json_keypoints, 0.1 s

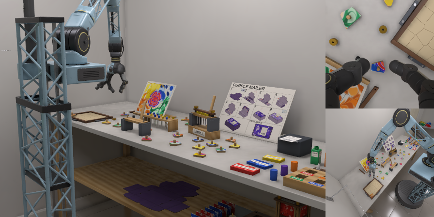R 573 438 196, 0 -1 -100, -57 82 -1, 31, tips 0 -29 176, 30 124 157, 0 26 178, -30 124 157. Camera -824 -1824 583, 61 77 -19, 79 -62 0
{"arm": {"points": [572.1, 439.3, 315.7, 587.1, 416.5, 196.1, 558.1, 458.8, 195.4], "thumb": [0.0, -28.6, 175.6], "index": [30.3, 124.3, 157.4], "middle": [0.0, 26.0, 178.2], "ring": [-30.3, 124.3, 157.4]}}

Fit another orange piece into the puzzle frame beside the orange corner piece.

{"arm": {"points": [619.5, 381.1, 334.5, 629.9, 355.8, 214.9, 609.4, 403.0, 214.2], "thumb": [0.0, -28.7, 175.6], "index": [30.3, 124.6, 157.1], "middle": [0.0, 26.2, 178.3], "ring": [-30.3, 124.6, 157.1]}}
